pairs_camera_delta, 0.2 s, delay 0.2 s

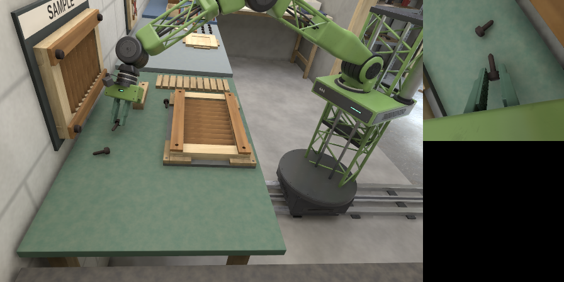R -313 -52 885, -23 97 4, -97 -23 12, 20. Base. Camera 564, 11 -79 -60

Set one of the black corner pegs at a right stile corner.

position x=+50 y=-8 z=-20 rotation rx=+18.2 ry=-7.2 rz=-1.6 grip=-20 | base forward=+0 left=+0 turn_left=+0.0
